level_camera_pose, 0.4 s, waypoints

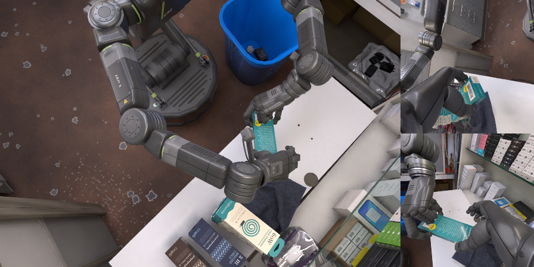R 205 840 162, 3 90 43, 100 -5 4, 81, tips 15 -2 124, 21 94 125, 4 96 125, -12 96 122, -27 92 108. L 196 889 265, 1 87 -50, 100 2 5, 57, tips 15 -10 124, 24 -82 126, 6 -82 125, -10 -42 56, -22 -42 51. Camera 1066, 1 97 25, 100 -1 0
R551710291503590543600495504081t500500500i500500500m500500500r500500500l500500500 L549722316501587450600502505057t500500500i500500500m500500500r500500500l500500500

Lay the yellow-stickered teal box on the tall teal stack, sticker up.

R551720295504591541600494503065t500507500i500489500m500492500r500492500l500492501 L549723316501587450600502505042t501487499i499506500m500506499r500501501l501500500
